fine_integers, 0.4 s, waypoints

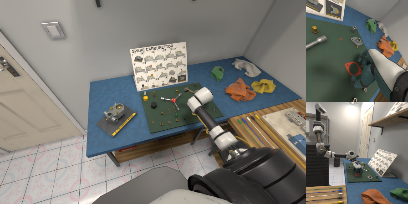R 424 -554 22, 0 0 -100, 50 -87 0, 33, tips 15 14 112, 15 80 113, 6 44 73, -10 40 65, -21 39 58. Base. Head -26 49. Camera 67 -39 694, 58 -28 -76, -43 -90 0
42407,-55403,2210,-30328,-8156,-53,3298,1541,1367,11238,1540,7967,11344,605,4361,7295,-972,4043,6470,-2128,3936,5831,0,0,0,-4484,8511

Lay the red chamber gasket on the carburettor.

42338,-55333,783,-30336,-8156,-73,2934,1522,1434,11139,1546,7916,11202,606,4362,7223,-970,4039,6379,-2127,3937,5796,-1,-4,0,-4463,8507
